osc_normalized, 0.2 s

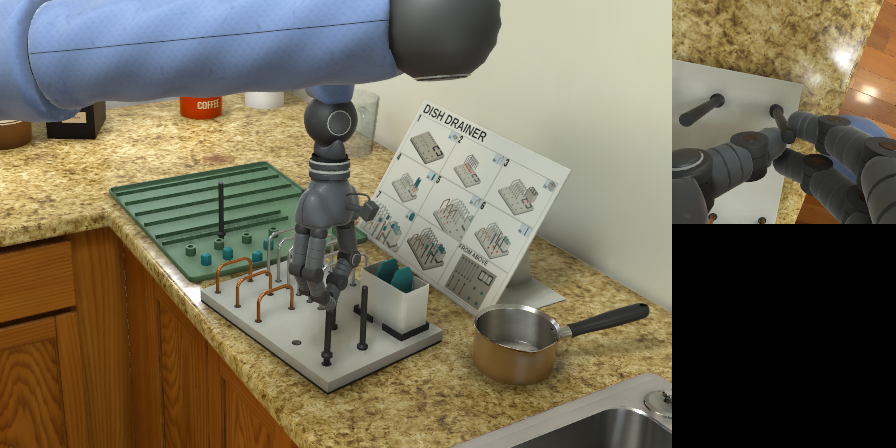R 509 -478 145, -13 -12 -99, -99 11 12, 0, tips 0 -10 176, 15 12 178, -15 2 175. Base. Camera -488 -1189 839, 74 52 -43, 59 -81 4

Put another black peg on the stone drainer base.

[0.000, -0.001, -0.042, -0.004, -0.008, 0.000, 1.00, 0.000, 0.000, 0.000, 0.000, 0.000, 0.000, 0.000, 0.000, 0.000, 0.000, 0.000, 0.000]
